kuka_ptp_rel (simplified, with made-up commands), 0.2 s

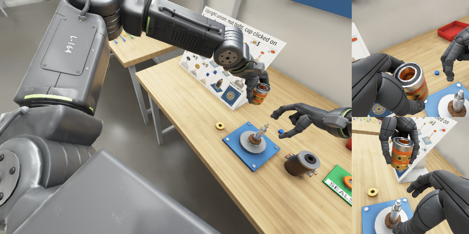R joints 109 52 -115 118 86 -34 52, 482 -80 161, -18 38 -91, 90 43 -1, 56, tips 12 5 104, 20 74 106, 6 73 105, -9 34 55, -18 32 50. L joints 113 34 -118 104 91 -30 58, 537 10 182, -16 -39 -91, -92 39 0, 35, tips 12 -15 104, 20 -62 105, 4 -62 105, -9 -36 47, -18 -35 43. Torso joints 717. Base. Camera 117 41 528, 50 32 -80, 54 -84 0

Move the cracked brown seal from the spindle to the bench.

R: PTP_REL {A1 -3.18, A2 -2.25, A3 -0.57, A4 -1.14, A5 -5.60, A6 1.92, A7 4.00}
R: GRIP(56.2)
L: PTP_REL {A1 -0.53, A2 0.60, A3 0.53, A4 -0.93, A5 1.48, A6 -0.43, A7 -2.44}
L: GRIP(19.5)
